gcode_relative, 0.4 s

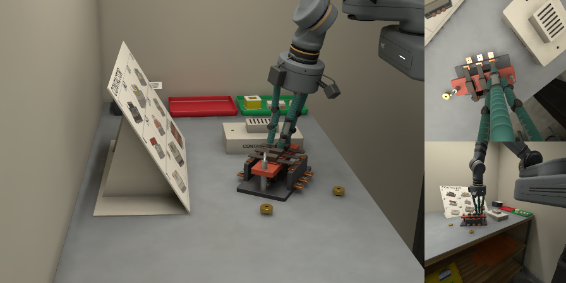R 449 168 934, 18 -11 -98, -2 -99 11, 26. Base. Camera 722 1446 1427, -9 -93 -36, -100 9 1

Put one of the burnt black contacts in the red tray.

G91 G1 X0.2 Y-0.2 Z-1.0 A0.5 B-0.1 C0.0 S14.3
